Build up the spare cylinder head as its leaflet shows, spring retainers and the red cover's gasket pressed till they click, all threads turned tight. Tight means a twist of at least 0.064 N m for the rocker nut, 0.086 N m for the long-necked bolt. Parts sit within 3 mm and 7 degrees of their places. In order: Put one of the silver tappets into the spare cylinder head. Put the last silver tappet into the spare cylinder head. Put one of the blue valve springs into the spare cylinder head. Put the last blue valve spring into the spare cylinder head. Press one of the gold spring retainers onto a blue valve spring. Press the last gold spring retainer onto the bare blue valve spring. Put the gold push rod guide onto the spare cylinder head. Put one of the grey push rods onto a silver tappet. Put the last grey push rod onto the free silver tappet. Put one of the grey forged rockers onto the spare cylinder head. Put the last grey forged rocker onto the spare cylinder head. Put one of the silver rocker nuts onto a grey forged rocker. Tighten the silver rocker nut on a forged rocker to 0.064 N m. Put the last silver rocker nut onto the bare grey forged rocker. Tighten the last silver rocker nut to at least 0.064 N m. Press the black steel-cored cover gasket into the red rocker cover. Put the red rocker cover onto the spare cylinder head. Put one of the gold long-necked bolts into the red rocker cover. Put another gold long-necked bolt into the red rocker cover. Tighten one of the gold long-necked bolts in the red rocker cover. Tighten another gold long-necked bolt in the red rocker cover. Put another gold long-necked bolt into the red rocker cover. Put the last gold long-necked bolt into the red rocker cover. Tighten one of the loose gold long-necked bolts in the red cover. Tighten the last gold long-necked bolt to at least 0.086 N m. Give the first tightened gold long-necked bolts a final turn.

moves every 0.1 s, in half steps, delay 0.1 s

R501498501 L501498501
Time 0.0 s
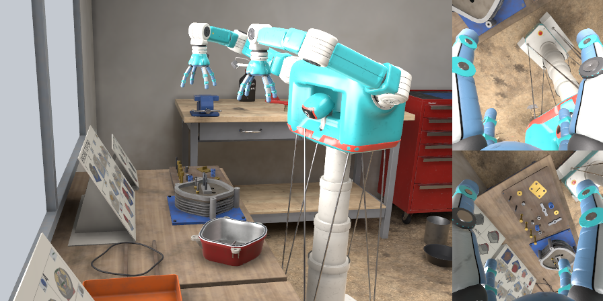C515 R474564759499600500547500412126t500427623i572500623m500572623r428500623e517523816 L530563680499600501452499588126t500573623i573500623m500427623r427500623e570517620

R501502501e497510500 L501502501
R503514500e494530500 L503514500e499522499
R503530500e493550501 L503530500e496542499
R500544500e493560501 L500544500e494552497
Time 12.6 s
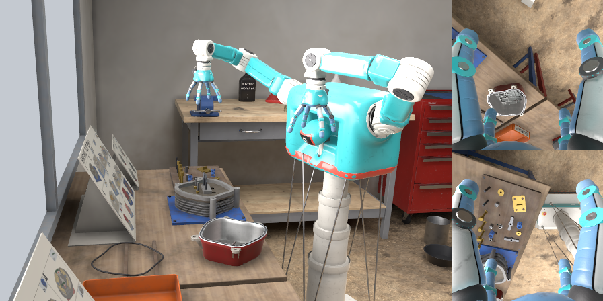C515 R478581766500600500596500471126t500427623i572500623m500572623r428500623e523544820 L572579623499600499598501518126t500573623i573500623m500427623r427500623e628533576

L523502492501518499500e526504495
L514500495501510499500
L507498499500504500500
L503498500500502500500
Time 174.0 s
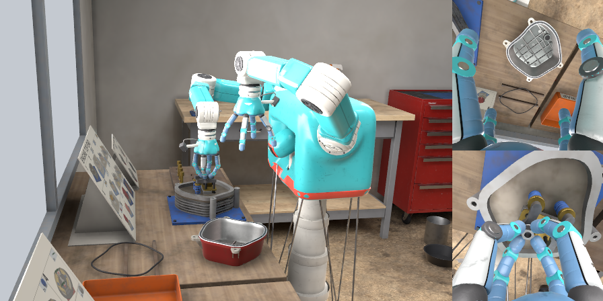C515 R487625643499600498524502597012t500488624i514500623m500514623r487500623e481562715 L519579583500600500597500475126t500573623i573500623m500427623r427500623e557534522

R501498501500512500500t500504498i494500498m500496498r504500498
R501498501500542500500t500509495i486500494m500489494r510500494
R500498500500574500500t500510495i485500493m500488493r511500493
R500498500501594499500e503486497
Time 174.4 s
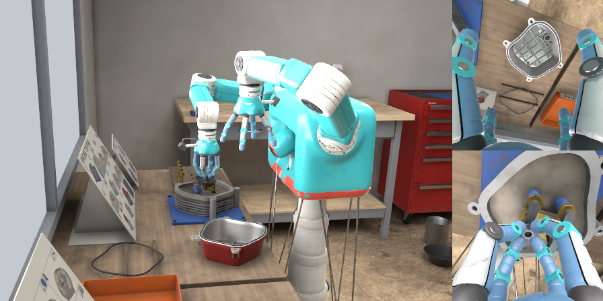C515 R487625643499600498546502589009t500489623i513500623m500512623r488500623e481561715 L519579583500600500597500475126t500573623i573500623m500427623r427500623e557534522

R501496501501602499500m500488493r511500494
R501496501500608500500t500510495i487500493
R501498501500608500500t500511494i485500492m500486492r513500493
R501496501500608500500i484500491m500485491r514500492
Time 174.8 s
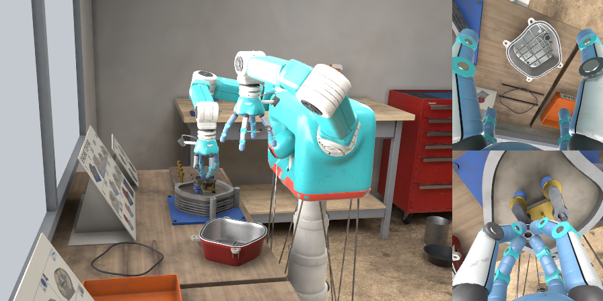C515 R487625643499600498595501531009t500489623i513500623m500512623r488500622e481559715 L519579583500600500597500475126t500573623i573500623m500427623r427500623e557535522

R501496501501610499500t500512493i483500490m500483490r516500491e503484497
R501498501499610499500
R503498503500608500500
R503496503500608500500e503488497
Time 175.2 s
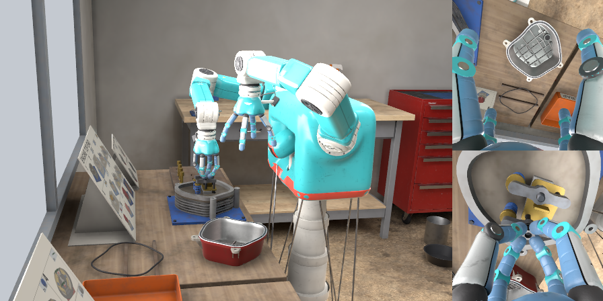C515 R487625643499600498587500451009t500490623i512500623m500512623r489500622e481556715 L519579583500600500597500475126t500573623i573500623m500427623r427500623e557534522

R503496500501608499500
R504496501499608499500e504484496
R504496501499608499500
R503498500500608500500
